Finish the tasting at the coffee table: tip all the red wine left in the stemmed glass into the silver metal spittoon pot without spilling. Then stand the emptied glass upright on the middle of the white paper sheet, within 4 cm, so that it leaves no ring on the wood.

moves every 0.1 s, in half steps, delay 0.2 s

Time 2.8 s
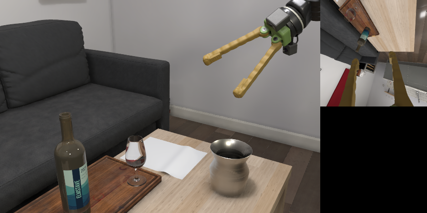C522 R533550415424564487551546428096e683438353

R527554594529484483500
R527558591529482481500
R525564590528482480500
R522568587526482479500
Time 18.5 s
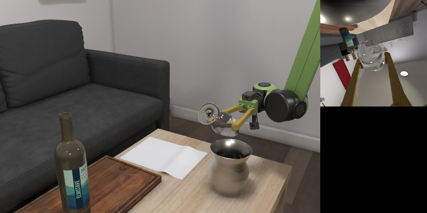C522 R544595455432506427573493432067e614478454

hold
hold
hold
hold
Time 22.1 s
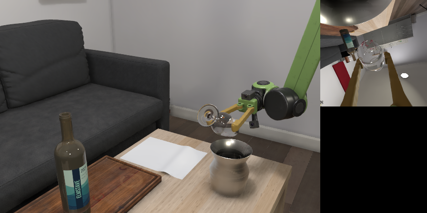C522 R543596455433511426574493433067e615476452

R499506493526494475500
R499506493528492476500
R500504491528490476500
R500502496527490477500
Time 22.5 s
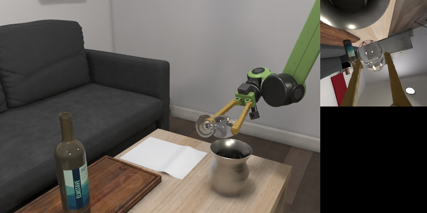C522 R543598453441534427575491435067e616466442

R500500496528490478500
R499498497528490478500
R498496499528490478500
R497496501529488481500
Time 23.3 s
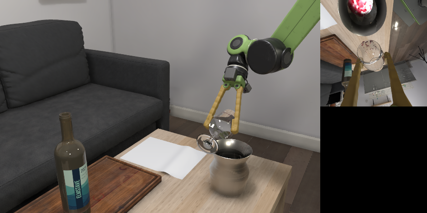C522 R543599453471577444583491445067e620450417

R494492513530486484500
R492492516531484486500
R489492519531484486500
R487492522530484488500
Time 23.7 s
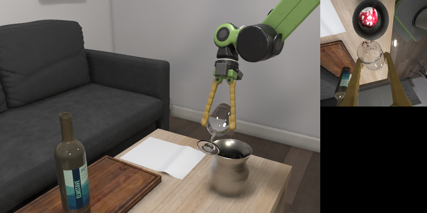C522 R541598455487591461587492452067e620446408

R485494526530484488500
R482494531531482491500
R479494534531482491500
R480494537531482491500
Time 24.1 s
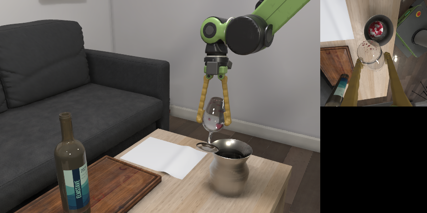C522 R539596460500598482592493462067e619445402

R475496541532480494500
R473498547531478495500
R471500550531480495500
R466504555530480497500
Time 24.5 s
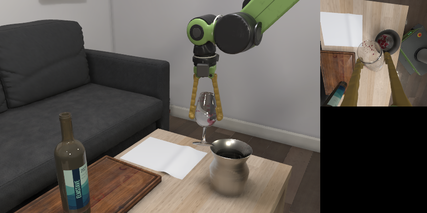C522 R534596469507600505596495474067e616446400

R463506557531478500500
R460510563531476500500
R458514566529476501500
R455520574528476502500
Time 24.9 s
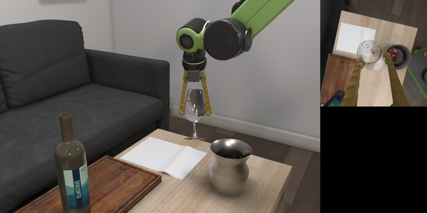C522 R526597481507596529599496489067e610448401

R454526575527474504500
R451534576526472506500
R450544578524472505500
R452554575520470505500
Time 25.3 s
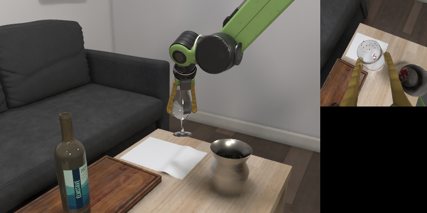C522 R516602497498588548600498507067e601454407

R456564567515470505500
R465572554509476504500
R473576540503482504500
R487570522501488503500
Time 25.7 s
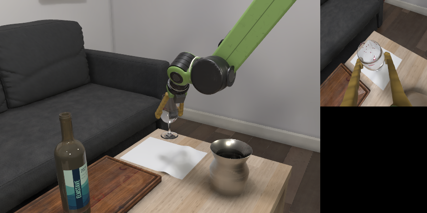C522 R506613513483579559596499528067e591465418

R496560509
R500548500
R501540498
R501528498
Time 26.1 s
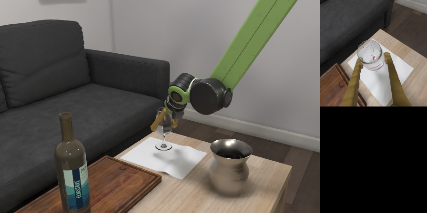C522 R502629520476577559593500537067e584476427

R501520498
R501512498
R498510499
hold
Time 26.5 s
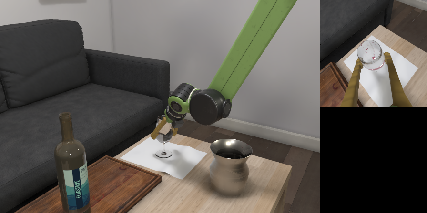C522 R502637520477578558593500537067e580481430

hold
R501502498
hold
hold
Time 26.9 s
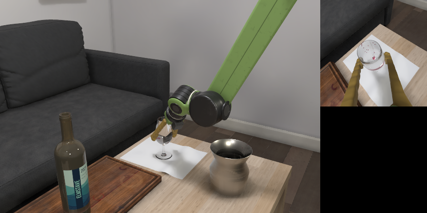C522 R502638520477578558593500537067e580482430

hold
hold
hold
hold
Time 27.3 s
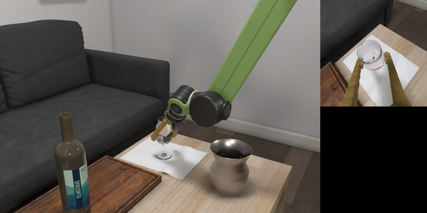C522 R502638520476578558593500537067e580482430

hold
hold
hold
hold
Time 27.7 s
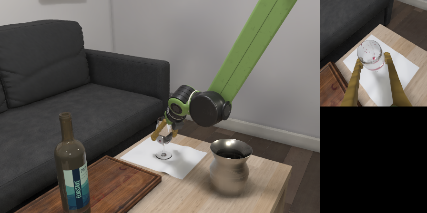C522 R502638520476578558593500537067e580482430

hold
hold
hold
hold
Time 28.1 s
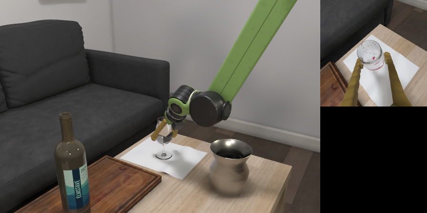C522 R502638520476578558593500537067e580482430

hold
hold
hold
hold
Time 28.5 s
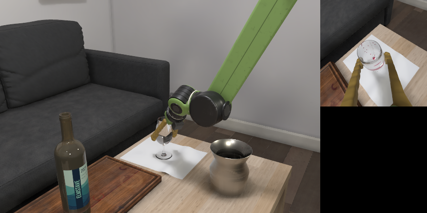C522 R502638520476578558593500537067e580482430

hold
hold
hold
hold
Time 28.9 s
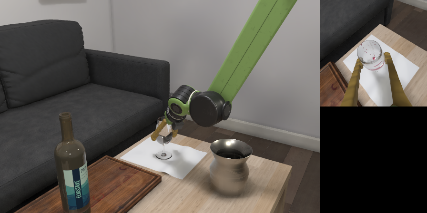C522 R502638520476578558593500537067e580482430

hold
hold
hold
hold
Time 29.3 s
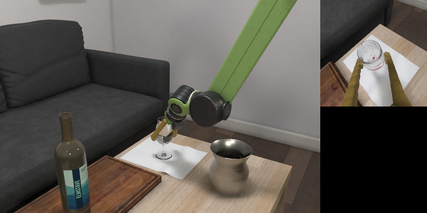C522 R502638520476578558593500537067e580482430

hold
hold
hold
hold
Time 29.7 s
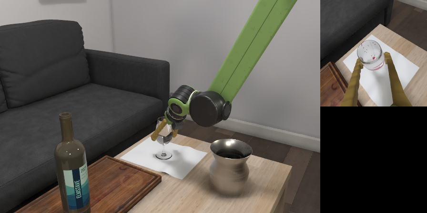C522 R502638520476578558593500537067e580482430

hold
hold
hold
hold
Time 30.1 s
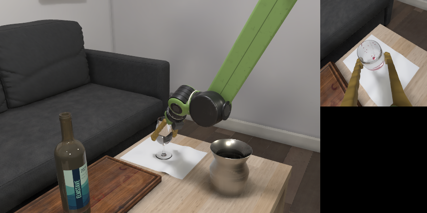C522 R502638520476578558593500537067e580482430

hold
hold
hold
hold
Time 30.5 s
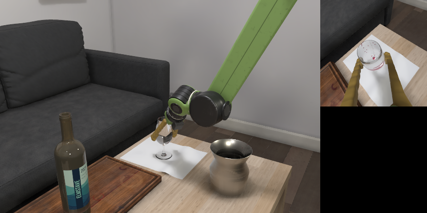C522 R502638520476578558593500537067e580482430

hold
hold
hold
hold
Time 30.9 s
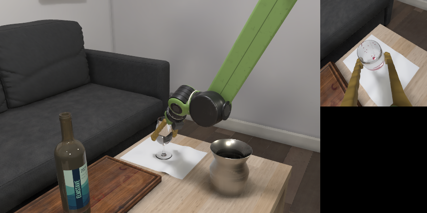C522 R502638520476578558593500537067e580482430

hold
hold
hold
R500502500500500500529
